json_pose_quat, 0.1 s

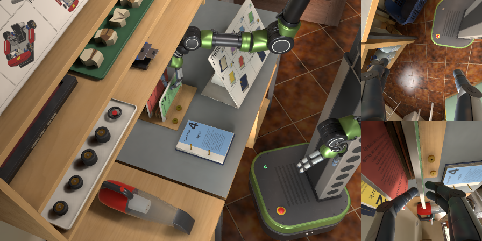R 614 -267 152, 28 41 -87, -83 55 0, 15, tips 0 -17 146, 12 15 146, -12 15 146. L 137 222 118, 28 1 -96, -96 -3 -28, 126, tips 0 75 145, 12 -74 147, -12 -74 147. Base. Camera 670 798 1485, -4 -55 -84, -98 19 -8
{"right": {"position": [0.614, -0.267, 0.152], "rotation": [0.228, -0.456, 0.852, 0.121], "gripper": 0.015, "thumb": [0.000, -0.017, 0.146], "index": [0.012, 0.015, 0.146], "middle": [-0.012, 0.015, 0.146]}, "left": {"position": [0.137, 0.222, 0.118], "rotation": [0.101, -0.711, 0.689, -0.097], "gripper": 0.126, "thumb": [0.000, 0.075, 0.145], "index": [0.012, -0.074, 0.147], "middle": [-0.012, -0.074, 0.147]}, "base": [0.000, 0.000, 0.000]}

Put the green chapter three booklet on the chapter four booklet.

{"right": {"position": [0.615, -0.265, 0.147], "index": [0.012, 0.015, 0.147], "middle": [-0.012, 0.015, 0.147]}}
